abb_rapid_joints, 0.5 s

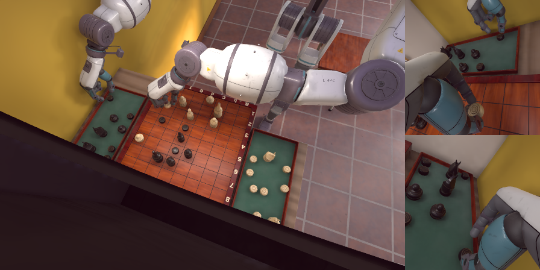R joints 30 53 -17 81 47 -54 13, 711 -585 62, 1 1 -100, 99 -14 1, 19, tips 21 30 153, 22 86 155, 9 54 93. L joints 74 4 -88 84 40 -59 44, 629 -312 103, -1 0 -100, -73 68 1, 11, tips 22 -35 153, 24 -79 155, 9 -54 86. Torso joints 554. Base. Camera 890 30 754, -31 -21 -93, -53 85 -1
T_ROB_R: MoveAbsJ [29.9,52.7,-16.9,81.4,46.7,-54.3,13.5], vmax, fine, tool0;
T_ROB_R: g_MoveTo 19.4;
T_ROB_R: Set_thumb [21.0,30.2,152.9];
T_ROB_R: Set_index [22.3,85.8,155.2];
T_ROB_R: Set_middle [8.8,54.2,92.5];
T_ROB_L: MoveAbsJ [74.5,4.1,-87.6,83.9,39.8,-59.3,44.2], vmax, fine, tool0;
T_ROB_L: g_MoveTo 11.5;
T_ROB_L: Set_thumb [21.5,-35.0,153.4];
T_ROB_L: Set_index [23.6,-79.4,155.0];
T_ROB_L: Set_middle [8.7,-54.2,86.2];
Set_torso [553.9];
Set_base [0.0,0.0,0.0];

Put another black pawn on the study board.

T_ROB_R: MoveAbsJ [29.3,52.9,-16.7,79.8,48.0,-52.4,11.5], vmax, fine, tool0;
T_ROB_R: g_MoveTo 19.6;
T_ROB_R: Set_thumb [21.4,30.5,152.9];
T_ROB_R: Set_index [21.8,85.6,155.1];
T_ROB_R: Set_middle [8.7,54.8,91.7];
T_ROB_L: MoveAbsJ [72.3,2.6,-88.3,80.8,37.4,-57.0,44.2], vmax, fine, tool0;
T_ROB_L: g_MoveTo 0.0;
T_ROB_L: Set_thumb [22.2,-39.8,152.5];
T_ROB_L: Set_index [24.2,-75.2,154.1];
T_ROB_L: Set_middle [8.7,-54.2,86.0];
Set_base [-0.1,-0.1,0.0];
